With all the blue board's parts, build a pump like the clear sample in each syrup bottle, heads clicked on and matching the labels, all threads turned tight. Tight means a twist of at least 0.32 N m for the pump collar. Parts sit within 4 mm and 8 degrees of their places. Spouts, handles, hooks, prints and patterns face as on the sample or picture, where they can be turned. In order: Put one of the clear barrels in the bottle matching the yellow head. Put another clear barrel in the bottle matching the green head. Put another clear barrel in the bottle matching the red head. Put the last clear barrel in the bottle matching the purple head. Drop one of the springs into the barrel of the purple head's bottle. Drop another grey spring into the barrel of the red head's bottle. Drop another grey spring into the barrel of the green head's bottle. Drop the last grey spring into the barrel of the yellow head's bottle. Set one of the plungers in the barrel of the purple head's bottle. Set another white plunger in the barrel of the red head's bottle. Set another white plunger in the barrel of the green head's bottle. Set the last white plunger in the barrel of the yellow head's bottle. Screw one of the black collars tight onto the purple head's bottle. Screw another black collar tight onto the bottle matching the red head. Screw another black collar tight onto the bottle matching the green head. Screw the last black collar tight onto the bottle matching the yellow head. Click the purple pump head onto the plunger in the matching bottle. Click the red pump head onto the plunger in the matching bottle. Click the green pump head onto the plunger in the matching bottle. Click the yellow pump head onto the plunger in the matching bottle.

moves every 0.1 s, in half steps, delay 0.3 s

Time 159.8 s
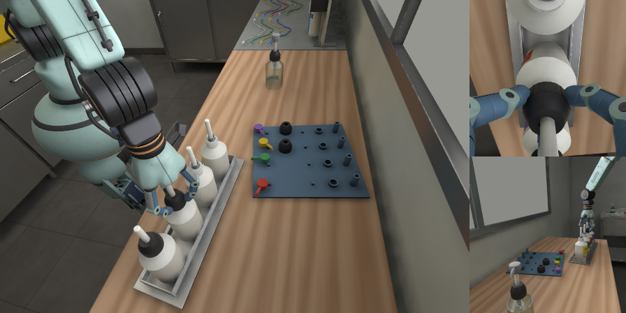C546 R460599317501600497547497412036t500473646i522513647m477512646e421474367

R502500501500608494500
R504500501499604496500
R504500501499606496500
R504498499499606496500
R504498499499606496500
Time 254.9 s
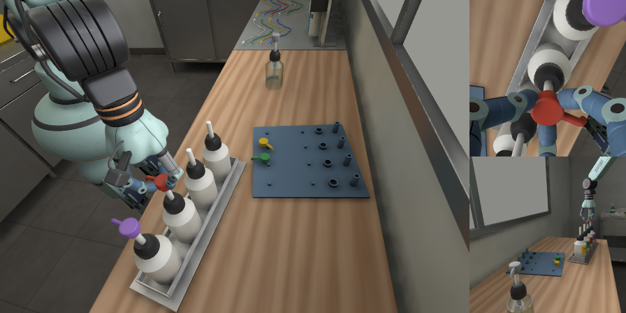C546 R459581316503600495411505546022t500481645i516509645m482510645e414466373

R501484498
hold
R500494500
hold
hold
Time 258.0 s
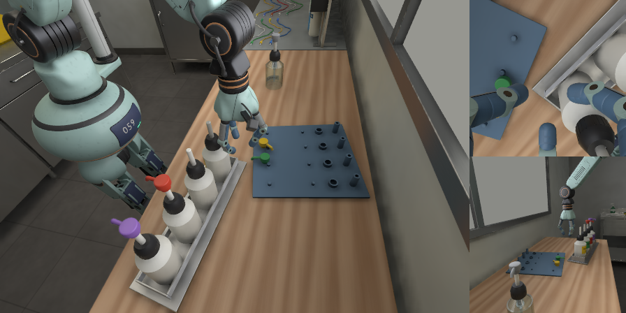C546 R498597355500600499402501518042t500471646i525515647m475514647e438478385

R539548539502490501500
R527530526500494500500
R514514513501496498500
hold
hold
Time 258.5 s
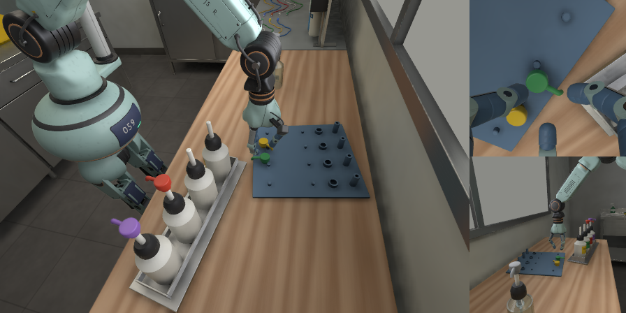C546 R512614369499600500400499505042t500471646i525515647m475514647e452494390

R498500499
R498502499
R500516500
R500532500
R500544500
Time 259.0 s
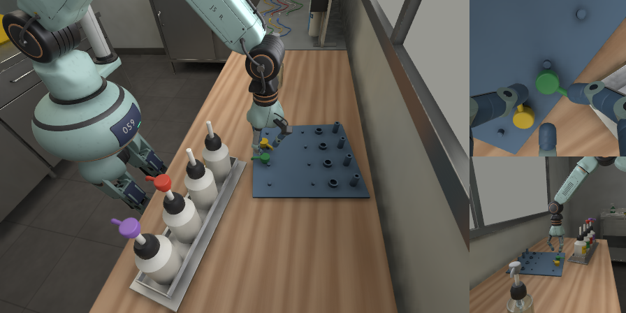C546 R513616371500600500400500504042t500471646i525515647m475514647e452494390

R500550500498502499500t500504500i495497500m504498500
R499544502
R499532502t500504500m504498500
R500518500t500504500i495497500m504497500
Rt500504500i495497500m504497500
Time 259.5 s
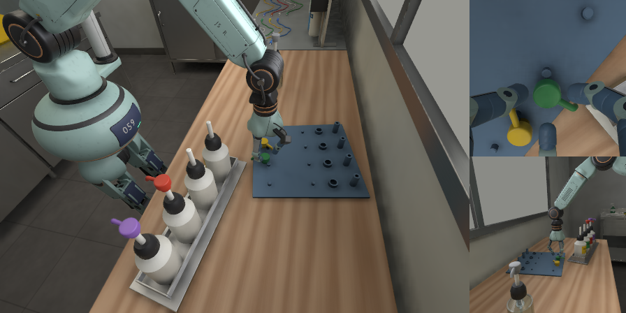C546 R513625370500600500400500504041t500472646i525514647m475514647e455500389

Rt500504500m504497500
Rt500504500i495497500m505498500
Rt500506498i491495496m509496496
Rt500517491i477487485m523487486
Rt500527483i466480472m534481473
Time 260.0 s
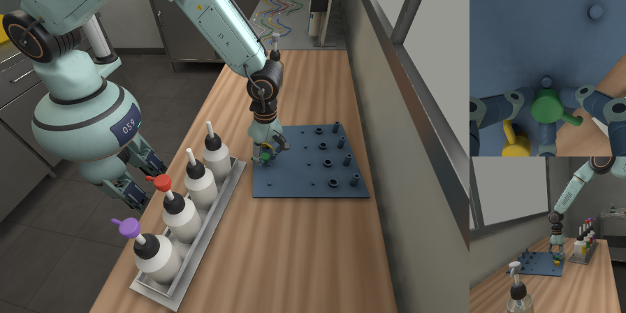C546 R513629371500600500400500504028t500478647i518510647m481511647e457503389

Rt500529481i464479469m536480470
R498496499t500526485i467481474m533481474
R498480499t500520490i473485482m526484482
R496460499500502500500t500514493i479488487m521487487
R491432495500506500500t500511495i482490490m517489490
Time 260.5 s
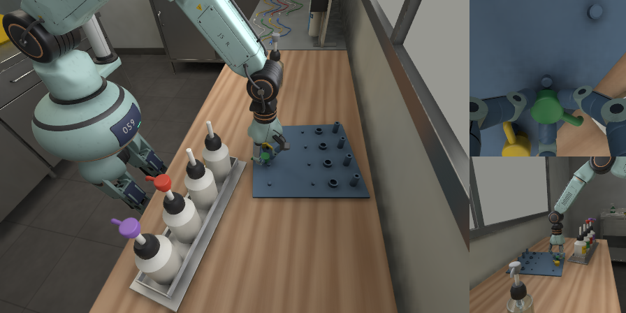C546 R513629371500600500400500504023t500481645i516509646m483510646e456502389

R485412488498510499500t500510496i485492492m515491492
R477402486496512501500t500509496i487494493m513493493
R474402485497512501500t500508497i488495494m512494494
R472402482497512501500t500507497i489495495m510495495
R467404478497514501500i490495495
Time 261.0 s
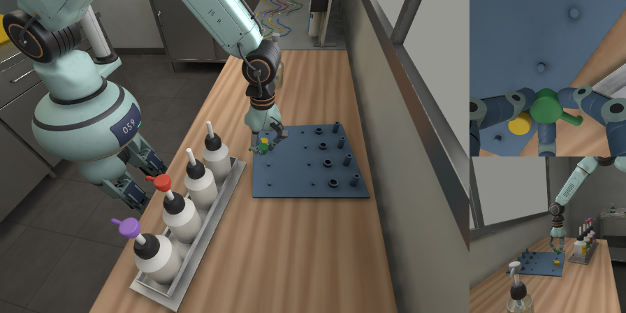C546 R511612369501600499401501510024t500479646i517509646m482509646e449488390

R459408471497512501500t500506498i491495496m509495496
R452414467500512500500i491496496
R444424461498512499500
R434436458497512501500i492496496
R425454453497514501500m508496496
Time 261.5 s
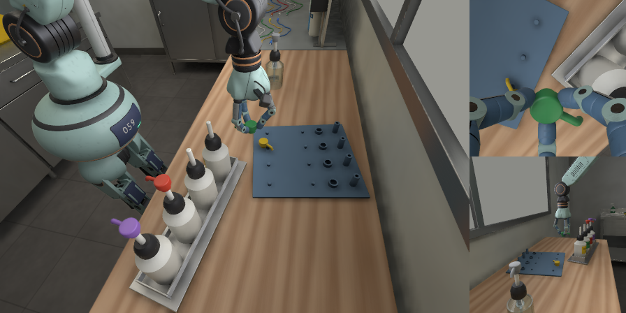C546 R502588363501600496402501520025t500479646i517509646m482510646e437474391

R420474449496514501500
R416492448495514502500t500506498
R420504449496512501500
R436506459497508501500
R459502473497506501500
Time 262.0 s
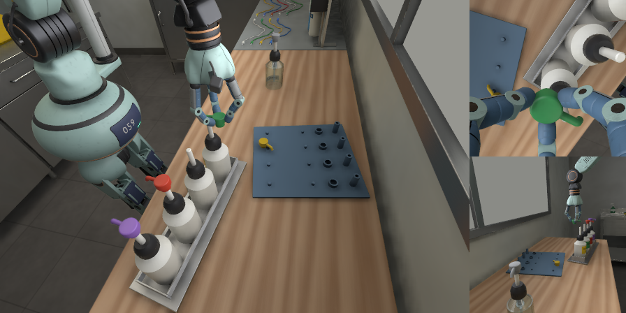C546 R484573351501600494405503532025t500478646i517509646m482510646e420462391

R479502486
hold
hold
hold
R498508489503496499500t500513494i483491491m517491491
